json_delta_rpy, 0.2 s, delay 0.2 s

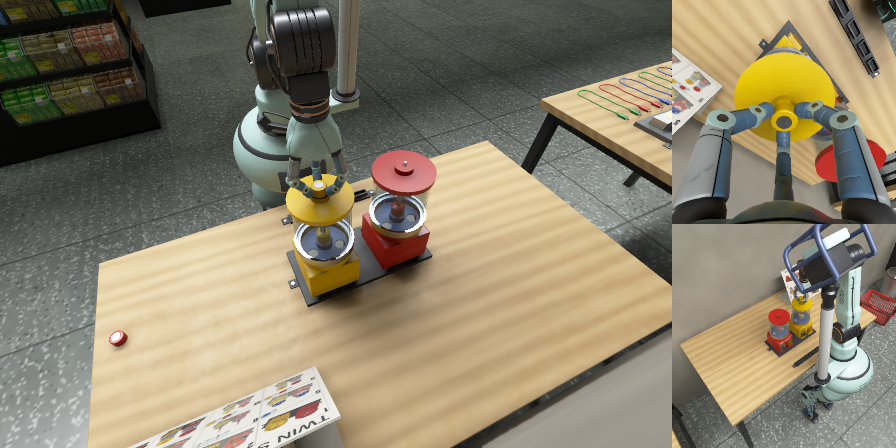R 356 -47 300, 1 0 -100, -27 96 0, 28, tips 0 -22 146, 19 11 147, -20 10 146. Base. Camera 793 -185 718, -61 24 -76, 39 92 -3

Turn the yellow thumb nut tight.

{"arm": {"grip": 0.07, "thumb": {"thumb_x": 0.0, "thumb_y": 11.1, "thumb_z": -8.1}, "index": {"index_x": -12.8, "index_y": -7.2, "index_z": -13.4}, "middle": {"middle_x": 12.7, "middle_y": -7.1, "middle_z": -13.3}}}
